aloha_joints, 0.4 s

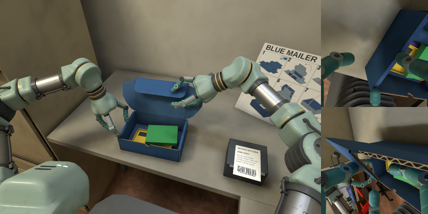R joints 101 24 -85 68 -63 78 -38, 579 26 173, -6 82 -56, -58 -49 -65, 51, tips 0 -35 147, 28 16 146, -28 16 146. L joints 112 53 -98 105 -97 100 -5, 467 231 78, 3 -27 -96, 89 -42 15, 70, tips 0 43 146, 37 -21 146, -39 -21 145. Torso joints 133. Base. Camera 34 -134 615, 71 30 -64, 35 -94 -5
[1.961, 0.930, -1.704, 1.832, -1.697, 1.749, -0.094, 0.50, 0.000, 0.043, 0.146, 0.037, -0.021, 0.146, -0.039, -0.021, 0.145, 1.757, 0.424, -1.480, 1.191, -1.104, 1.355, -0.662, 0.36, 0.000, -0.035, 0.147, 0.028, 0.016, 0.146, -0.028, 0.016, 0.146, 0.133, 0.000, 0.000, 0.000]

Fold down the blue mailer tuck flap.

[1.942, 0.917, -1.725, 1.840, -1.720, 1.741, -0.077, 0.49, 0.000, 0.043, 0.147, 0.037, -0.021, 0.146, -0.037, -0.021, 0.147, 1.884, 0.504, -1.517, 1.195, -1.089, 1.496, -0.458, 0.57, 0.000, -0.052, 0.146, 0.041, 0.023, 0.146, -0.040, 0.023, 0.146, 0.133, 0.000, 0.000, 0.000]
